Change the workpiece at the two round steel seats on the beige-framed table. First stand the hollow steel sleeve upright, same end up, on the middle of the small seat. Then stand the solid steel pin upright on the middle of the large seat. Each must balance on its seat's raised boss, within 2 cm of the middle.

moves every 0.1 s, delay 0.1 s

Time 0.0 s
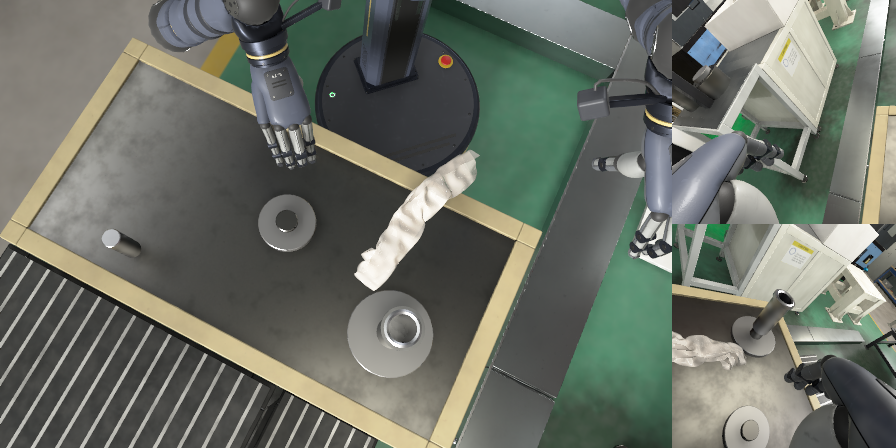C577 R486699337500600500530500405096t515488623i521606624m504606625r487607622l472604602e432709390 L589659292500600500470500595096t515512623i521394624m504394625r487393622l472396602e616664364

hold
R503501494
R508503485500501498500e494486501
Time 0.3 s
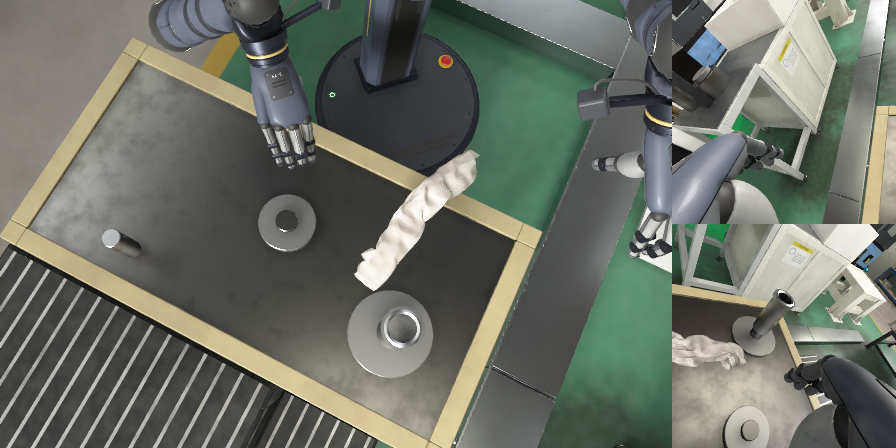C577 R486699337500600500530500405096t515488623i521606624m504606625r487607622l472604602e432709390 L589659292500600500470500595096t515512623i521394624m504394625r487393622l472396602e616664364

R514504473501501496500e492478497
R519506463501501496500
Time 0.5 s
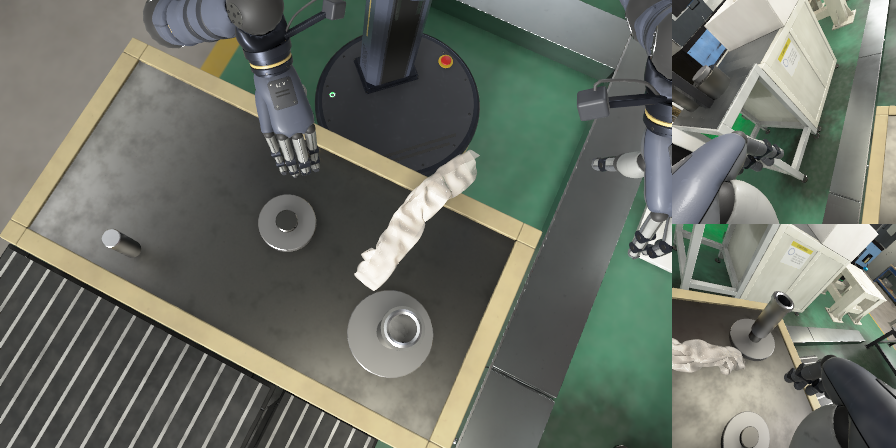C577 R488700332502600501530500404096t515488623i521606624m504606625r487607622l472604602e431706390 L589659292500600500470500595096t515512623i521394624m504394625r487393622l472396602e616664364

R522507457500501495500
R524508456500501494500
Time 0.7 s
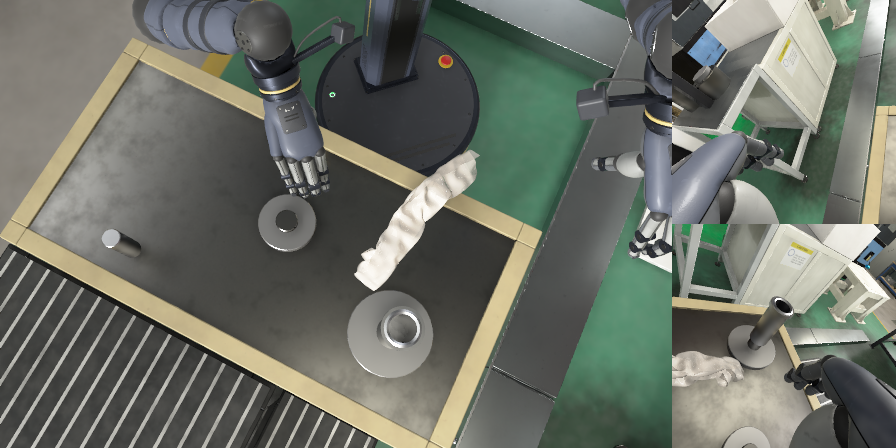C577 R492701323505600502529500404096t515488623i521606624m504606625r487607622l472604602e429698388 L589659292500600500470500595096t515512623i521394624m504394625r487393622l472396602e616664364

R523507456500502494500
R522507456500502494500e505420485
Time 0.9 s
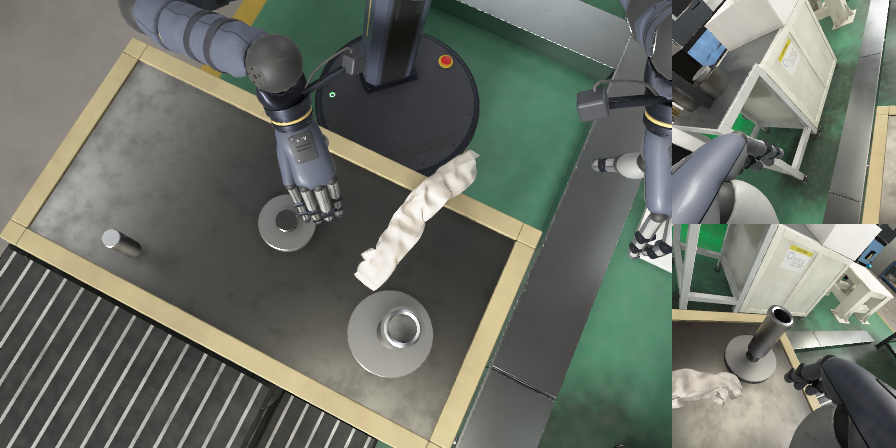C577 R498703313509600503528500404096t515488623i521606624m504606625r487607622l472604602e428687384 L589660292500600500470500595096t515512623i521394624m504394625r487393622l472396602e616665364

R522507456500502494500e516423480
R523507456500502494500
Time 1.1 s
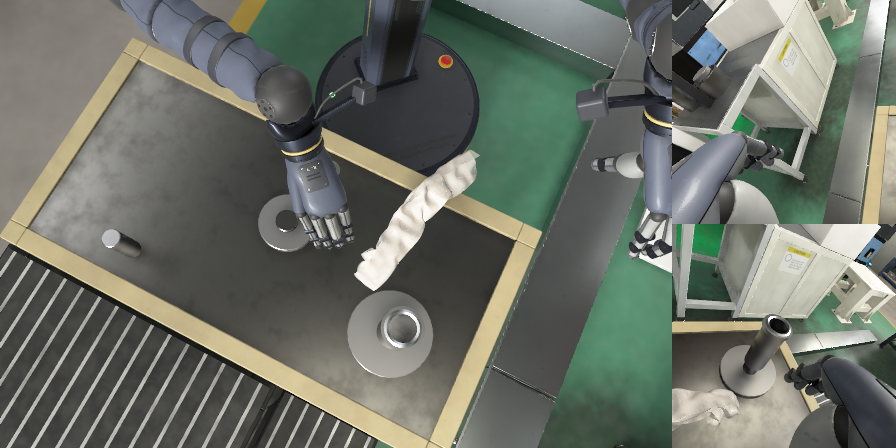C577 R502705304513599503527500404096t515488623i521606624m504606625r487607622l472604602e428668381 L589659292500600500470500595096t515512623i521394624m504394625r487393622l472396602e616665364

R523508455499502494500
R523508455499502494500
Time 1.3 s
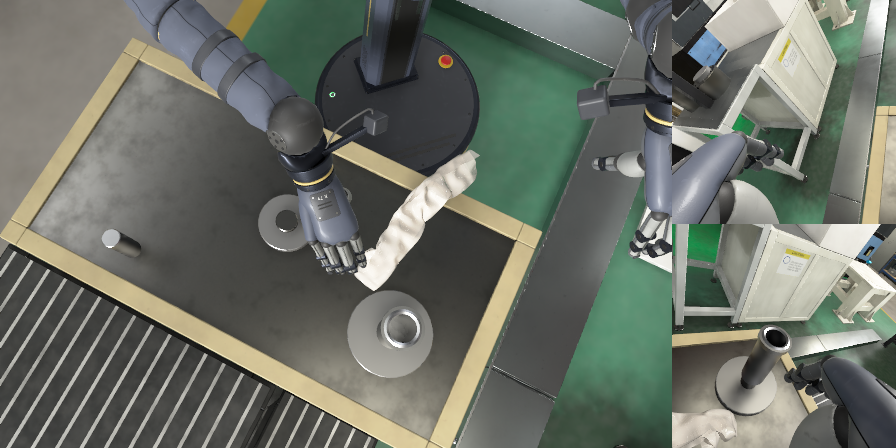C577 R508707291518598503525499403096t515488623i521606624m504606625r487607622l472604602e438650371 L589659292500600500470500595096t515512623i521394624m504394625r487393622l472396602e616665364

R524507455500501494500
R524507456500501494500
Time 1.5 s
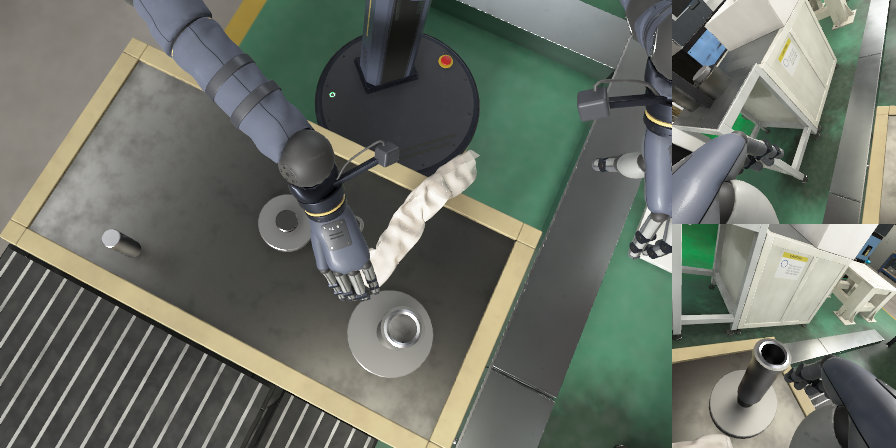C577 R513709281522598504525498403096t515488623i521606624m504606625r487607622l472604602e445645363 L589660292500600500470500595096t515512623i521394624m504394625r487393622l472396602e616665364

R523507457500502494500
R521507458500502494500
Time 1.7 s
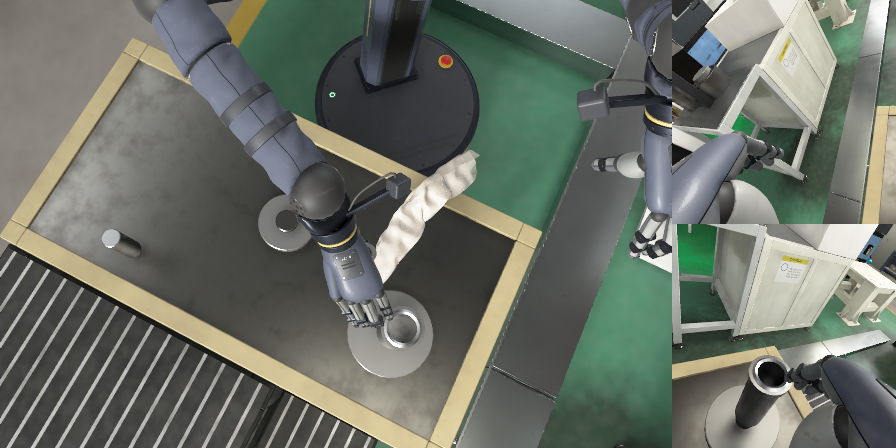C577 R519710272526597504524498403096t515488623i521606624m504606625r487607622l472604602e453645355 L589660292500600500470500595096t515512623i521394624m504394625r487393622l472396602e616665364

R518506466500501495500
R512504477499501497500
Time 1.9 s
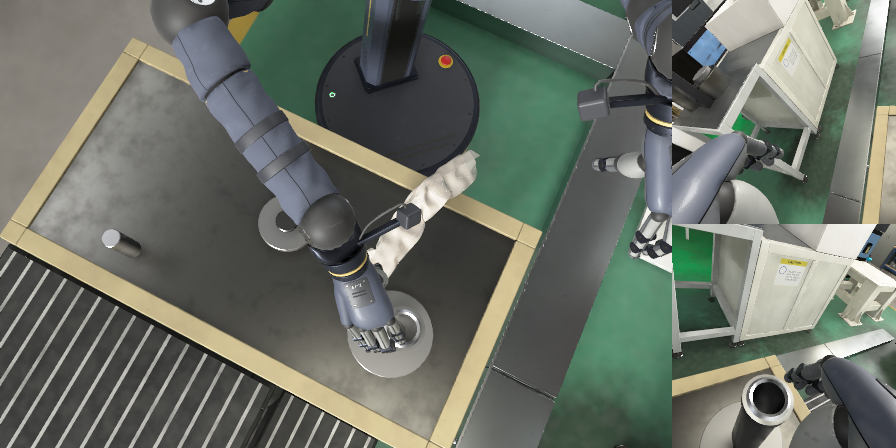C577 R522712265529596505523498403096t515488623i521606624m504606625r487607622l472604602e456646352 L589660292500600500470500595096t515512623i521394624m504394625r487393622l472396602e616665364

R506501488499501498500
R503499496
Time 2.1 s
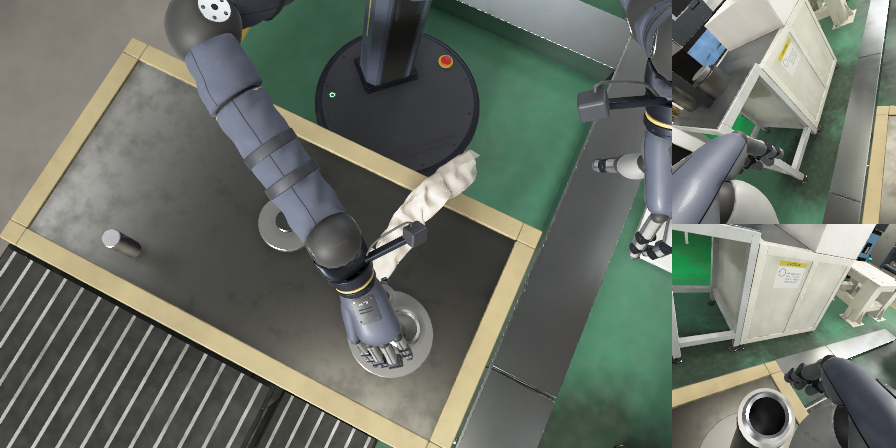C577 R524712261530595504522497403096t515488623i521606624m504606625r487607622l472604602e460648348 L589660292500600500470500595096t515512623i521394624m504394625r487393622l472396602e616665364

hold
R500500500
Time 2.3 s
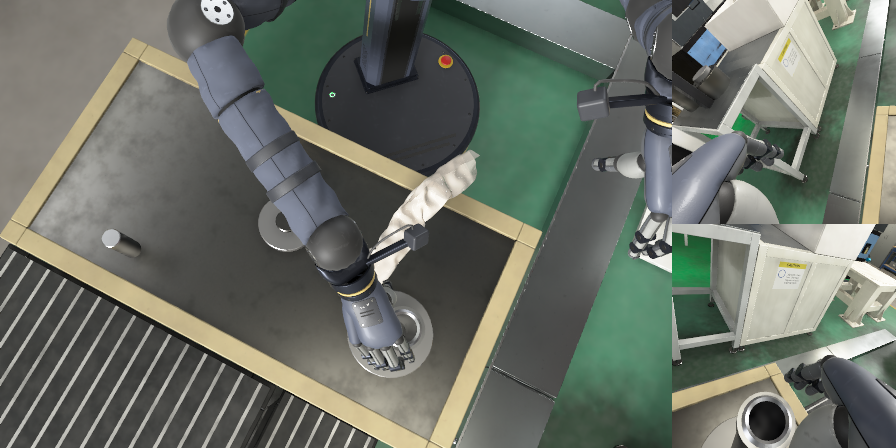C577 R524712260531595504522497403096t515488623i521606624m504606625r487607622l472604602e461649347 L589659292500600500470500595096t515512623i521394624m504394625r487393622l472396602e616664364

Rt500501500i500499500m500499500r500499500
R503509499t500505501i500495501m500495500r500495500l500497502
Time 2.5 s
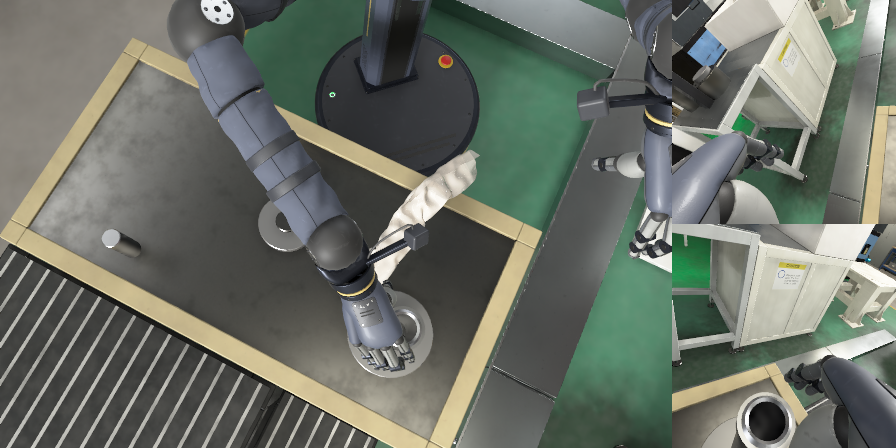C577 R524712260531595504522497403096t515488623i521605624m504606625r487607622l472604602e461649347 L589659292500600500470500595096t515512623i521394624m504394625r487393622l472396602e616664364

R509524498t500504501i500495501
R510528498t500504501m500499500r500496500l500497502
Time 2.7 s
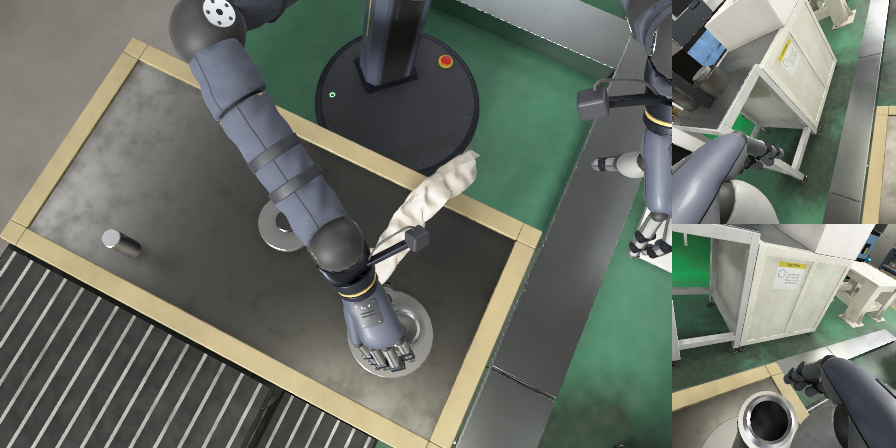C577 R525715260531595504522497403096t515491624i521602625m504603625r488603622l472603603e461649347 L589659292500600500470500595096t515512623i521394624m504394625r487393622l472396602e616664364

R505521499m500498500
R501511500t500501500
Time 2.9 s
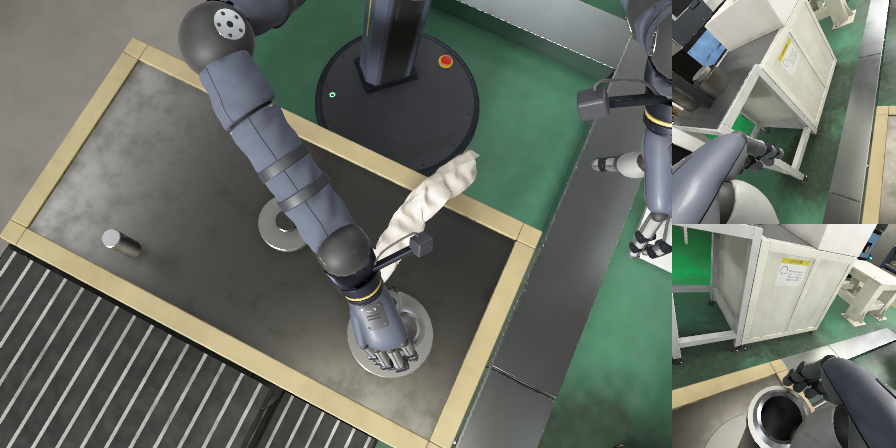C577 R527722259531595504522497403094t515493624i521601625m504603625r488601622l472601604e464651344 L589660292500600500470500595096t515512623i521394624m504394625r487393622l472396602e616664364

hold
hold
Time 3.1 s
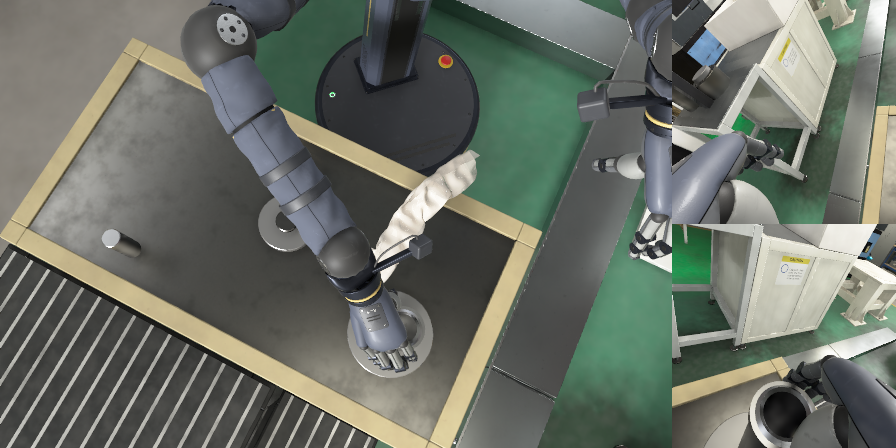C577 R527723259531595504522497403092t515494624i521600625m504601625r488601622l472601604e464652344 L589660292500600500470500595096t515512623i521394624m504394625r487393622l472396602e616664364

hold
Rt500501500i500499500m500499500
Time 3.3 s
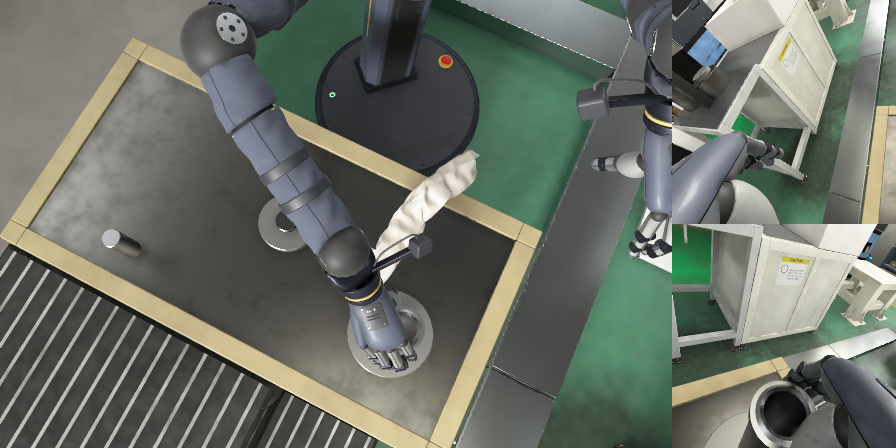C577 R527723260531595504522497403092t515493624i521600625m504601625r488601622l472601604e464652344 L589659292500600500470500595096t515512623i521394624m504394625r487393622l472396602e616664364

R500500500t500510500i500491500m500491500r500491500l501493503
R500501500t500513500i500488500m500488500r500488500l501491504
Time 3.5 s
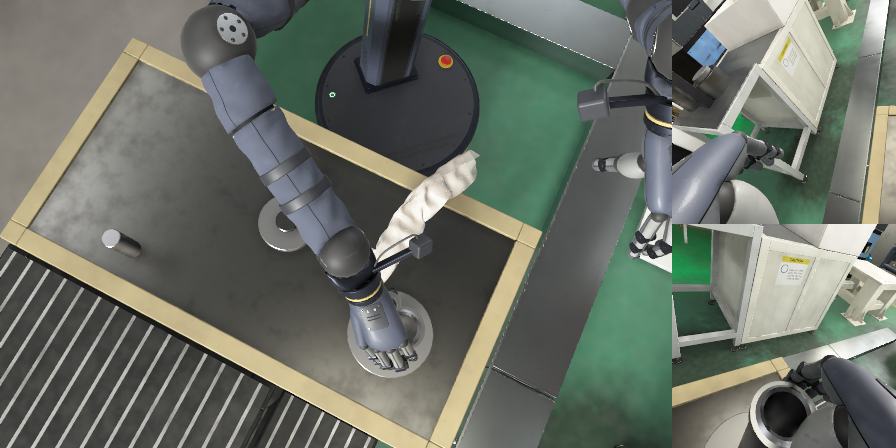C577 R527723259531595504522497403090t515494624i521599625m504600625r488601622l472601604e464652344 L589660292500600500470500595096t515512623i521394624m504394625r487393622l472396602e616664364

Rt500512500i500489500m500488500r500488500l500492504
Rt500512500i500502500m500488500r500488500l500492502
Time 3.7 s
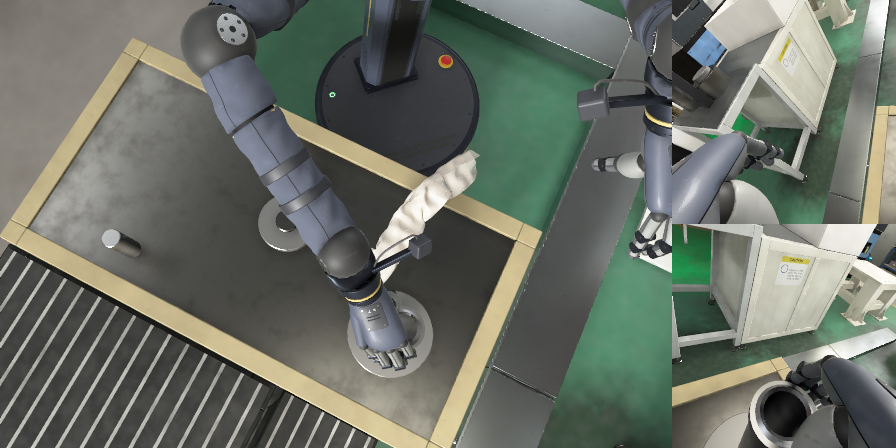C577 R527724259531595504522497402072t515504624i521592625m504591625r488591622l473594607e464652344 L589659292500600500470500595096t515512623i521394624m504394625r487393622l472396602e616664364

Rt500513500m500488500r500488500l500489501
Rt500512500m500501500r500488500l500489500
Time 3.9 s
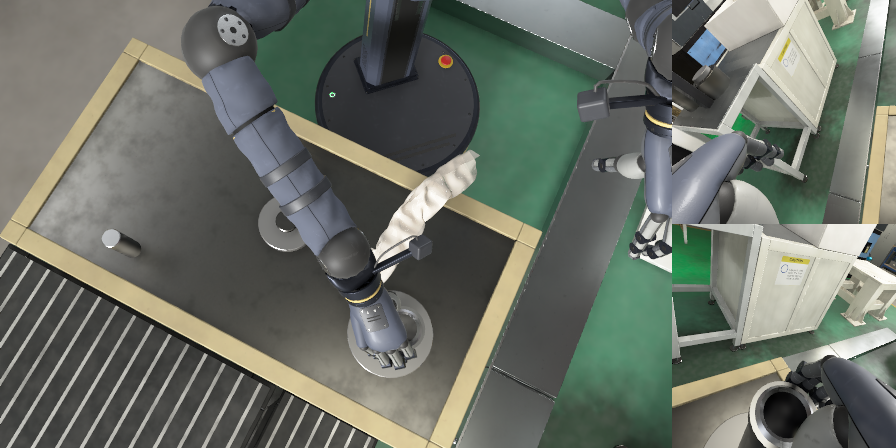C577 R527724259531595504522497402064t515510624i521593625m504586625r488584622l473587610e464652344 L589660292500600500470500595096t515512623i521394624m504394625r487393622l472396602e616664364

Rt500505499i500493500m500499499r500501500l500500499
Rt501514498i500486500m500494499r500505500
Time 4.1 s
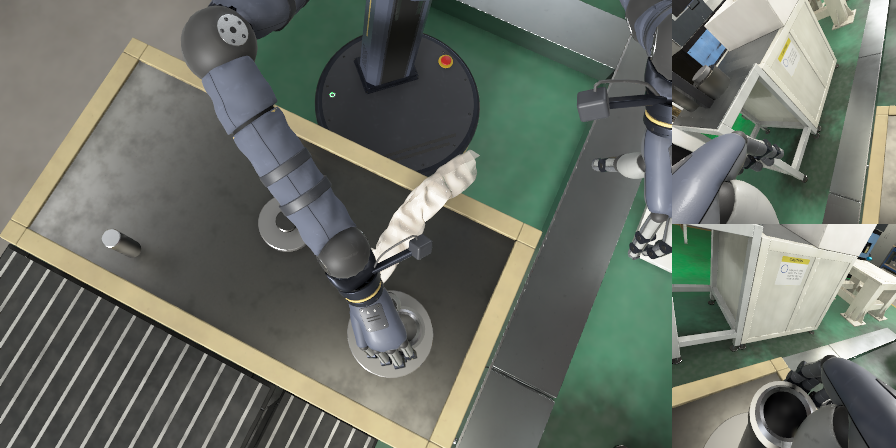C577 R527724259531595504522497403061t515514625i521594625m504587626r488577622l473580609e464652344 L589660292500600500470500595096t515512623i521394624m504394625r487393622l472396602e616664364

Rt502524495i500481500m500488498
Rt502525495i499484500
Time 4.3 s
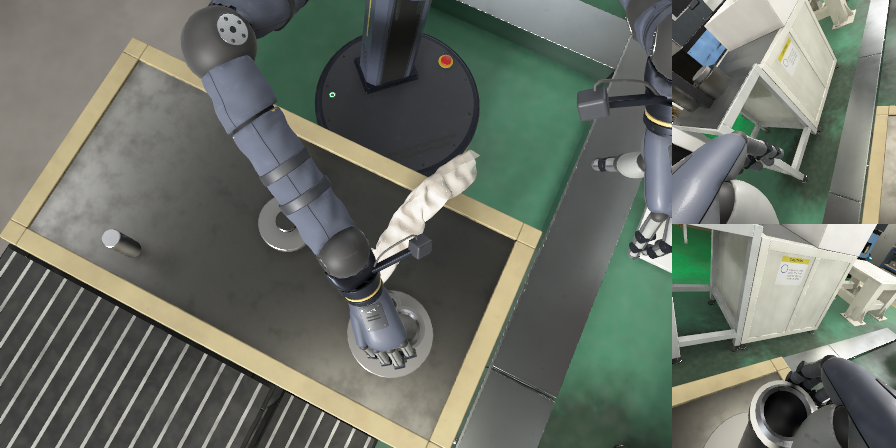C577 R527724259531595504522497403058t515515624i521590625m504587625r488582622l473585609e464652344 L589660292500600500470500595096t515512623i521394624m504394625r487393622l472396602e616664364

Rt502528494i499482499m501487498r500496500l500497500
hold
Rt502527494m501487498
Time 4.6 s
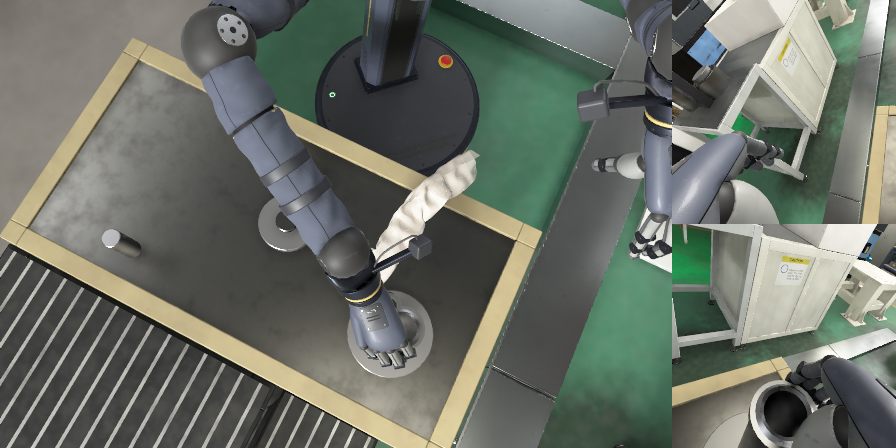C577 R527724259531595503522496403057t515516624i521590625m504586625r488582622l473585609e464652344 L589660292500600500470500595096t515512623i521394624m504394625r487393622l472396602e616664364

Rr500497499
R500497502r500499500
hold
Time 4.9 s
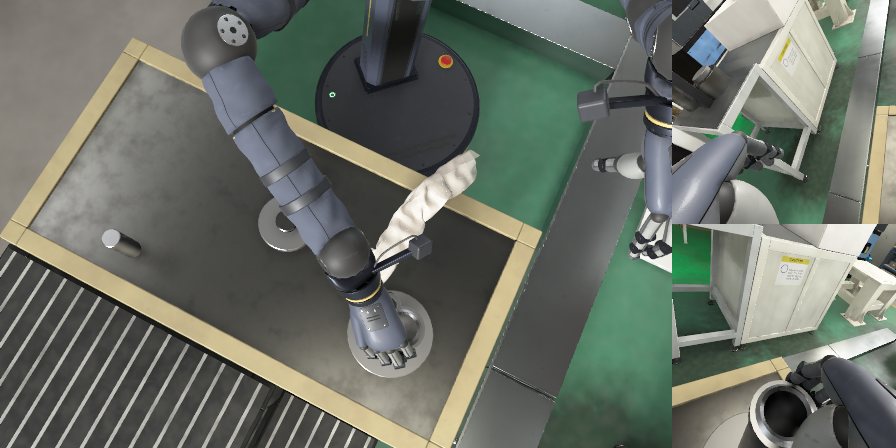C577 R527724259531595503522496402056t515516624i521589625m504586625r488578621l473582609e464652344 L589660292500600500470500595096t515512623i521394624m504394625r487393622l472396602e616664364

Rr500501500
hold
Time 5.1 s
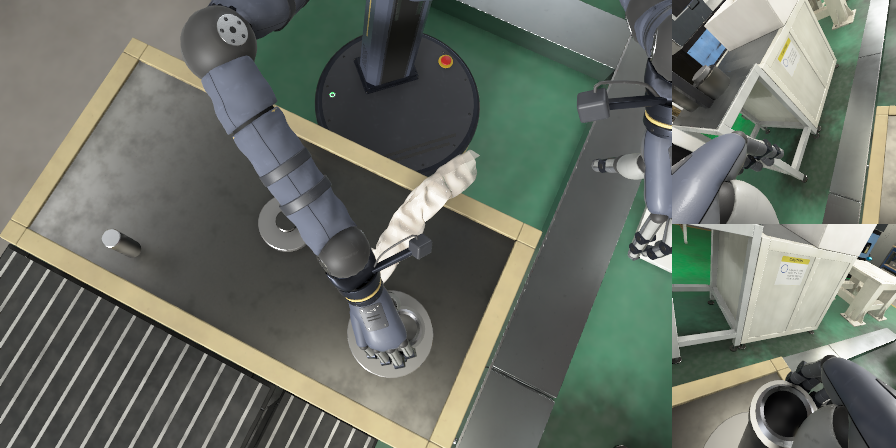C577 R527724259531595503522496403056t515516624i521590625m504586625r488579621l473582609e464652344 L589660291500600500470500595096t515512623i521394624m504394625r487393622l472396602e616664364

hold
R500492502
R498485504
R493475509
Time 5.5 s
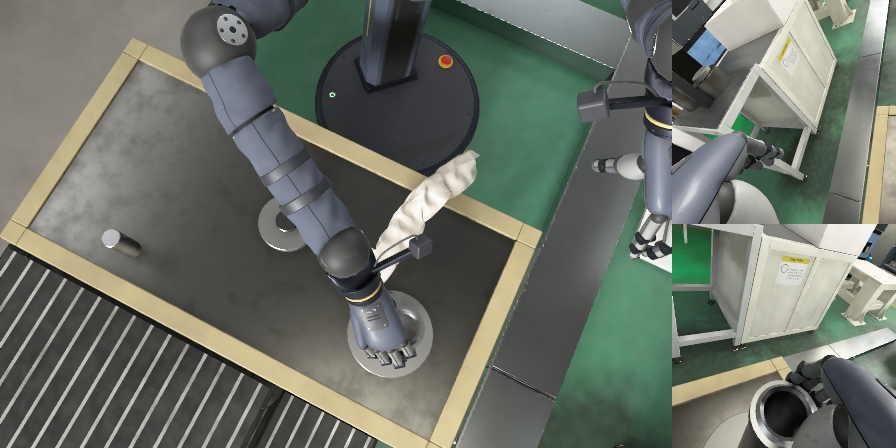C577 R527724260530595504522497403057t514516624i521590625m504586625r488579621l473582609e464652344 L589660291500600500470500595096t515512623i521394624m504394625r487393622l472396602e616664364

R486466515
R476465526i500481499m500489498r500499500
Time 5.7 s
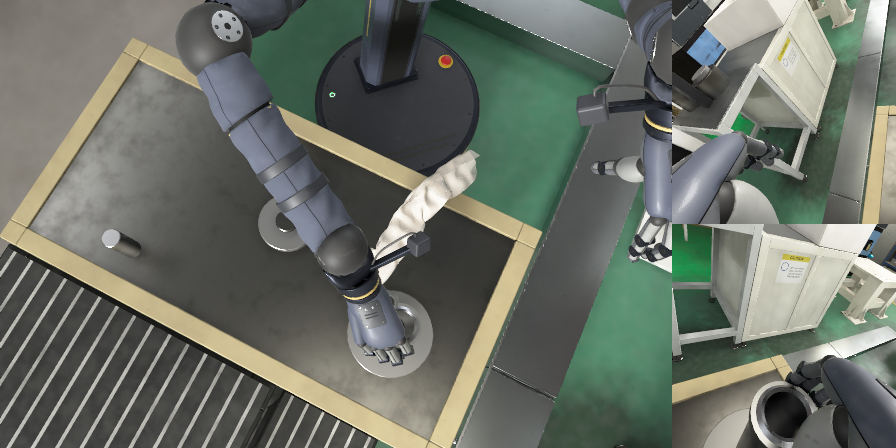C577 R526721261530595505522498402057t514516624i521590625m504586625r488579621l473582609e462650346 L589660291500600501470499595096t515512623i521394624m504394625r487393622l472396602e616664364

R468477535
R466488538
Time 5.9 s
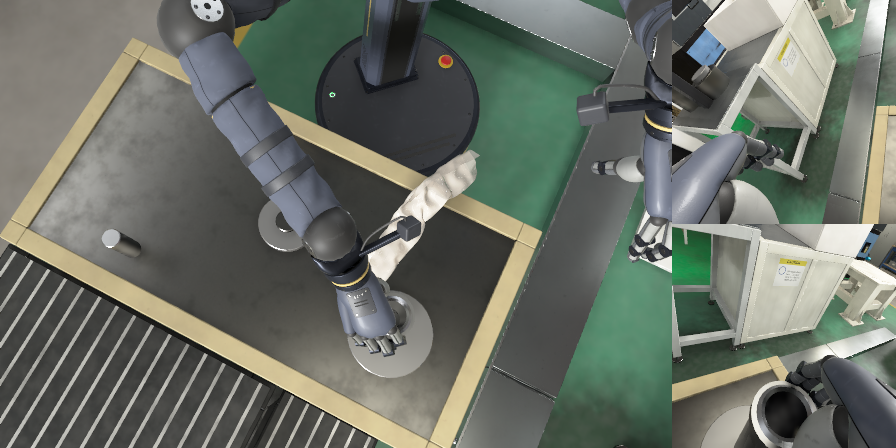C577 R521715266531595504522497402057t514516624i521590625m504586625r488579621l473582609e455648351 L589660291500600500470500595096t515512623i521394624m504394625r487393622l472396602e616664364

R466493537
R466493536
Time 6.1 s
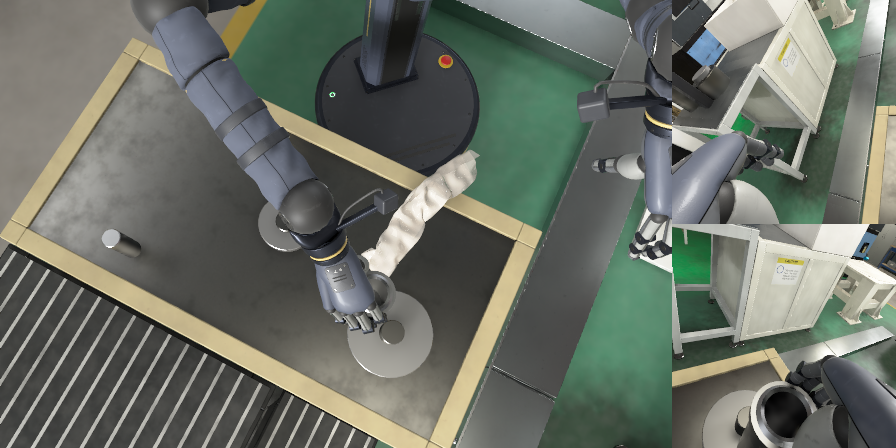C577 R513714275531595504522497402057t513516624i521590625m503586625r488578621l473582609e446649359 L589660291500600500470500595096t515512623i521394624m504394625r487393622l472396602e616664364

R467492537500500500500
R467492539
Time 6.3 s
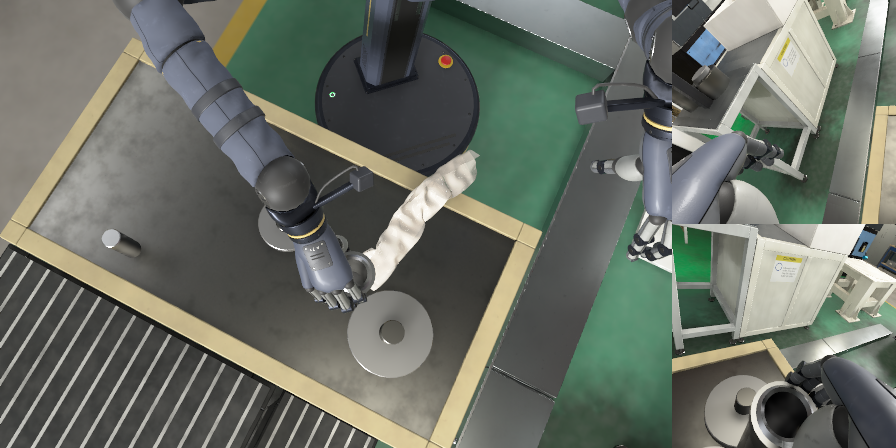C577 R504714284531595504521497402057t513516624i521590625m503586625r488578621l473582609e434659373 L589660291500600501470499595096t515512623i521394624m504394625r487393622l472396602e616664364

R467493539
R468494537e487590536
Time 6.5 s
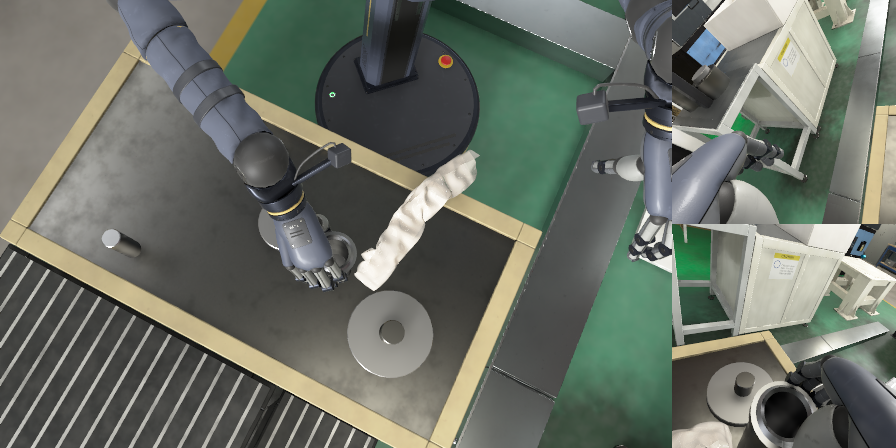C577 R496713293531595503521497402057t513516624i521590625m503586625r488578621l473582609e427677382 L589660291500600500470500595096t515512623i521394624m504394625r487393622l472396602e616664364

R468495536e499581534
R467502536e505564535
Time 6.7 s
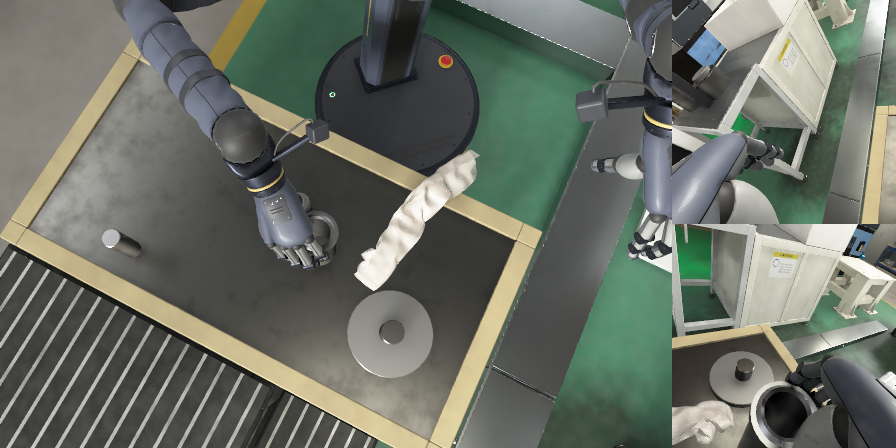C577 R489714301532595503521496402057t513516624i521590625m503586625r488578621l473582609e428696390 L588660291500600500470500595096t515512623i521394624m504394625r487393622l472396602e616664364

R470510535e507549536
R476518527e507535532
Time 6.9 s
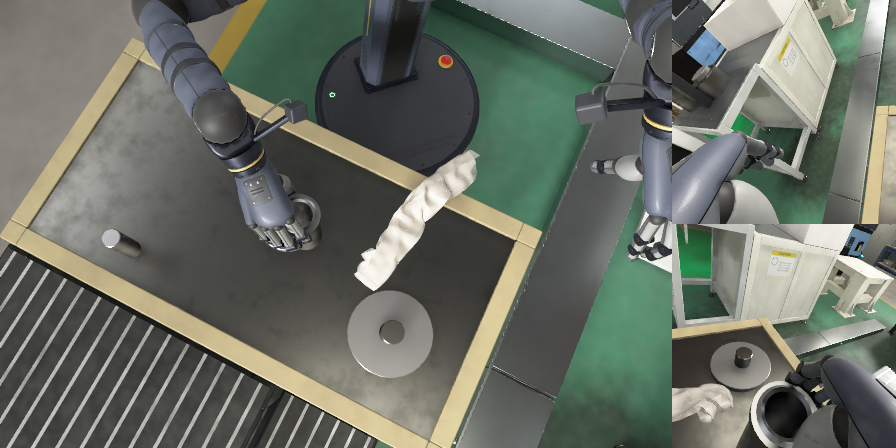C577 R484715306532595503521496402057t513516624i521590625m503586625r488578621l473582609e429703394 L589660291500600500470500595096t515512623i521394624m504394625r487393622l472396602e616664364

R483521519e506524527
R490517511e504515519
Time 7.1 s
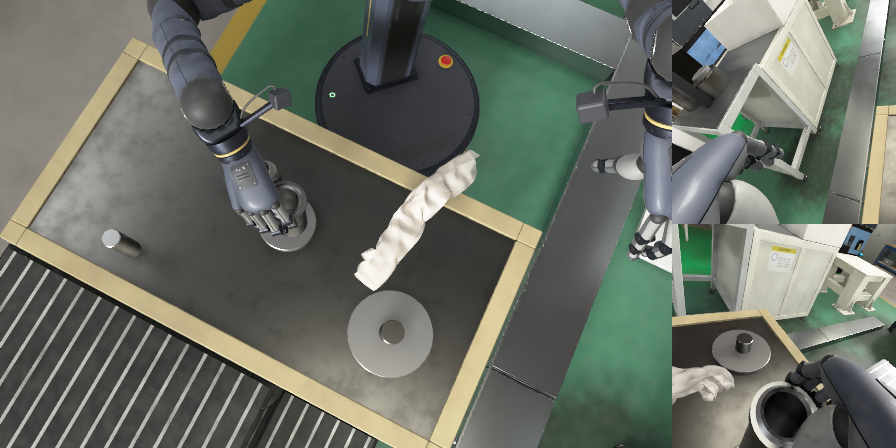C577 R479720313531595503521496402057t513516624i521589625m503585625r488578621l473582609e431711401 L589660292500600500470500595096t515512623i521394624m504394625r487393622l472396602e616664364

R496509506e502508511
R499500503e500503505
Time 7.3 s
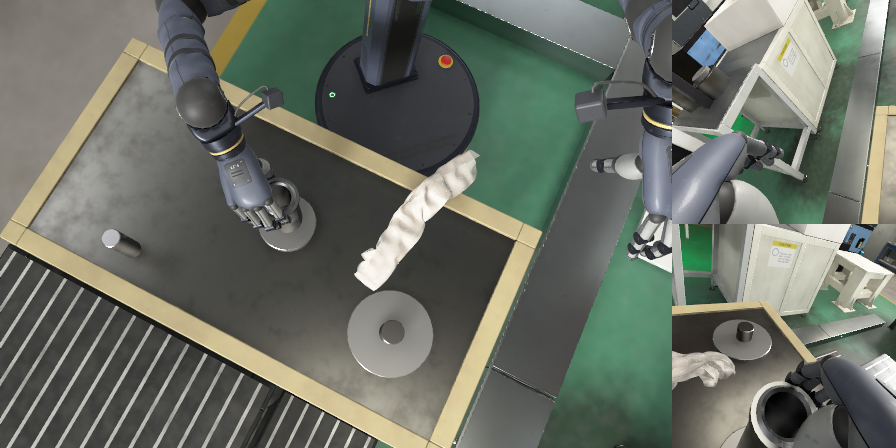C577 R476726315531595504521497402056t513516624i521589625m503585625r488578621l473582609e432715406 L588660291500600500470500595096t515512623i521394624m504394625r487393622l472396602e616664364

Re499500501
hold
